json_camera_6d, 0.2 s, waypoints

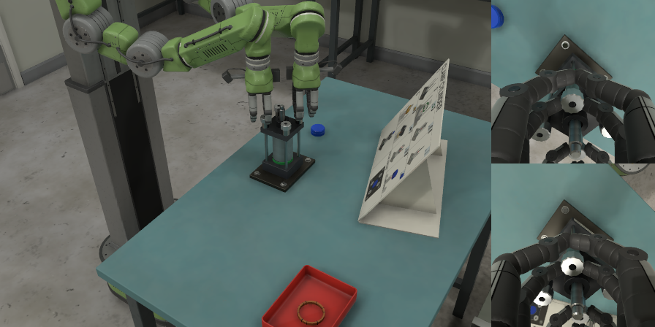R 38 -123 1387, 5 80 60, -5 -60 80, 0, tips 19 -7 142, 18 2 140, -18 16 145, -18 -18 146. L 155 -135 1395, 4 79 61, 5 61 -79, 0, tips 18 6 143, 18 -3 142, -18 -17 146, -18 17 146. Base. Camera 935, -5 -79 -61
{"right": {"position": [0.038, -0.123, 1.387], "rotation": [-0.997, 0.071, -0.009, -0.051, -0.602, 0.797], "gripper": 0.000, "thumb": [0.019, -0.007, 0.142], "index": [0.018, 0.002, 0.140], "middle": [-0.018, 0.016, 0.145], "ring": [-0.018, -0.018, 0.146]}, "left": {"position": [0.155, -0.135, 1.395], "rotation": [0.998, -0.061, 0.017, 0.050, 0.606, -0.794], "gripper": 0.000, "thumb": [0.018, 0.006, 0.143], "index": [0.018, -0.003, 0.142], "middle": [-0.018, -0.017, 0.146], "ring": [-0.018, 0.017, 0.146]}, "base": [0.000, 0.000, 0.000]}

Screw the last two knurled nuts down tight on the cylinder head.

{"right": {"position": [0.035, -0.123, 1.387], "rotation": [-0.999, 0.036, 0.035, 0.006, -0.606, 0.796], "gripper": 0.000, "thumb": [0.018, 0.015, 0.127], "index": [0.018, -0.028, 0.117], "middle": [-0.018, -0.029, 0.113], "ring": [-0.018, 0.029, 0.113]}, "left": {"position": [0.159, -0.136, 1.394], "rotation": [0.999, -0.036, -0.034, -0.005, 0.608, -0.794], "gripper": 0.000, "thumb": [0.018, -0.013, 0.131], "index": [0.018, 0.023, 0.124], "middle": [-0.018, 0.024, 0.121], "ring": [-0.018, -0.024, 0.121]}, "base": [0.000, 0.000, 0.000]}
